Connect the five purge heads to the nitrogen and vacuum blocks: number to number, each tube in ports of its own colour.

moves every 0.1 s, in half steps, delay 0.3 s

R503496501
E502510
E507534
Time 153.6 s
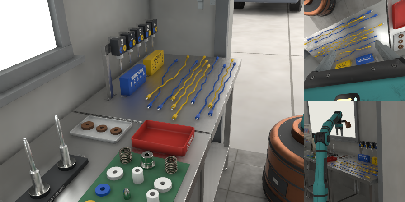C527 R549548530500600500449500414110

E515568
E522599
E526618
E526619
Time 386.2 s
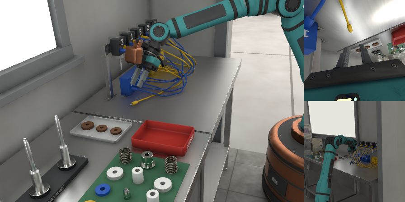C527 R477623522455577455571500429030

hold
hold
hold
R493510493500502500497
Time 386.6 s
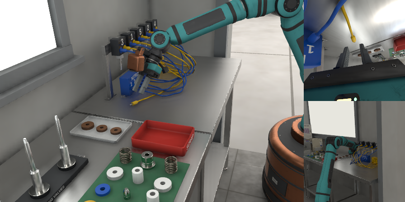C527 R478630525455577455571500429030

R486526486
R482544482500504500500
R484552485
R493544490
R499530496499502501500
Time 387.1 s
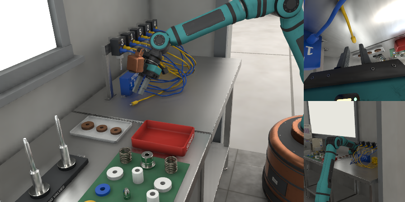C527 R477632524455577455570500429027

hold
hold
hold
hold
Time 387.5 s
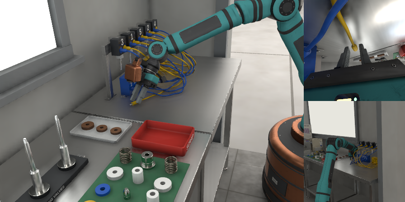C527 R474640522454577456569500428027

R501498501500500500473
hold
hold
hold
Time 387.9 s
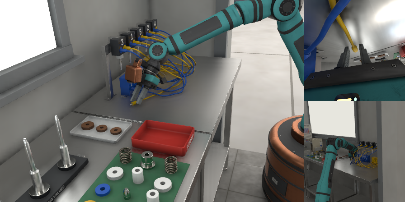C527 R475640522453577456569500427027

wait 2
R510480498
R521464498500502500500
R555452494500510500500
R589456493500518500500
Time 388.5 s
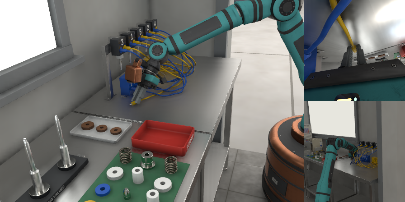C527 R474640522453576456569500427013

R618464489500524500500
R631470492502526501500
R636474493501526498500
R637476499501528498500
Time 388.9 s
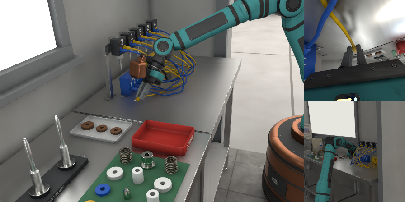C527 R482635521452577458565499424013

R636474510501530498500
R635472522500534500500
R632470539500536500500
R627468553500538500500
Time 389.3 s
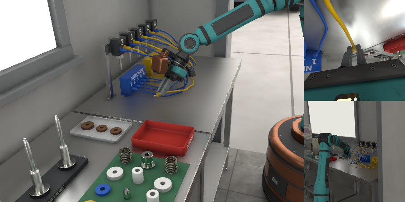C527 R501631520446576465554500416013

R620468570501538498500
R613466583501540498500
R604466593500542500500
R599464601500542500500
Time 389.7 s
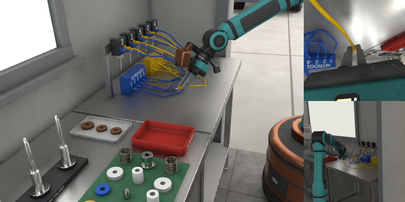C527 R527626526439576478534500406013

R591462607502540500500
R582458613502538498500
R568454620502536498500
R557450626500534498500
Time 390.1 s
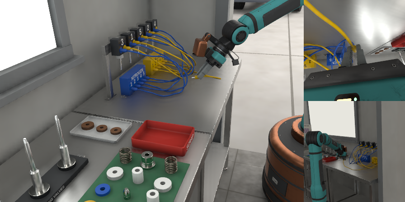C527 R543621538436576491514499401013

R541444630500530500500
R526442632502524500500
R512438632502520500500
R500438630502518500500
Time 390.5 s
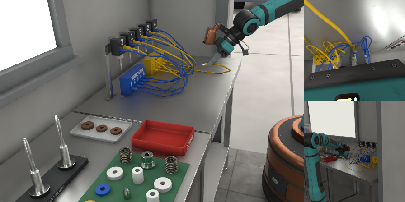C527 R558614560436577506490499401013

R493436630502516500500
R488436630502514500500
R483438631500514500500
R473442630500514500500
